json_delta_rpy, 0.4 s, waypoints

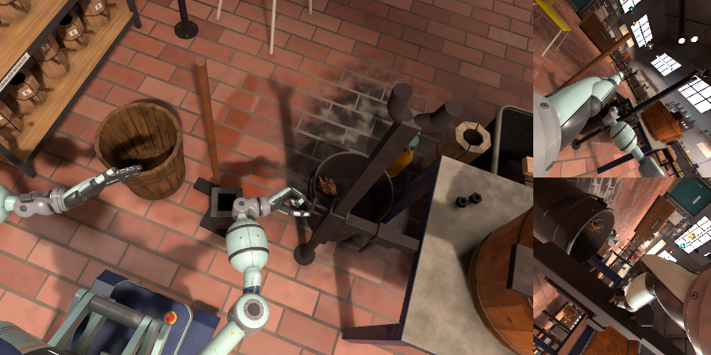R 719 -415 572, -3 -100 -4, 99 -2 -16, 5, tips 14 34 124, 17 63 125, 6 44 63, -10 42 56. L 469 46 801, -10 -100 0, -99 10 3, 28, tips 55 -104 75, 26 -140 101, 5 -154 102, -18 -145 97. Camera 291 -354 1719, 39 8 -92, 36 -93 7

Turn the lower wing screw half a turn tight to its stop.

{"right": {"position": {"x": 0.7, "y": -0.9, "z": 1.3}, "rotation": {"roll": 1.8, "pitch": -18.5, "yaw": -0.7}, "grip": 0.00, "thumb": {"thumb_x": 8.6, "thumb_y": 30.3, "thumb_z": -14.1}, "index": {"index_x": 3.0, "index_y": -27.5, "index_z": -12.3}, "middle": {"middle_x": 0.0, "middle_y": 0.8, "middle_z": -0.5}, "ring": {"ring_x": 0.0, "ring_y": 0.7, "ring_z": -0.7}}, "left": {"position": {"x": 0.2, "y": 0.3, "z": 0.2}, "rotation": {"roll": 0.1, "pitch": 0.2, "yaw": -0.3}, "grip": 0.30, "thumb": {"thumb_x": 0.0, "thumb_y": 0.0, "thumb_z": -0.1}, "index": {"index_x": 0.8, "index_y": -2.5, "index_z": -3.4}, "middle": {"middle_x": 0.1, "middle_y": 0.0, "middle_z": 0.1}, "ring": {"ring_x": -0.1, "ring_y": 0.0, "ring_z": 0.0}}}
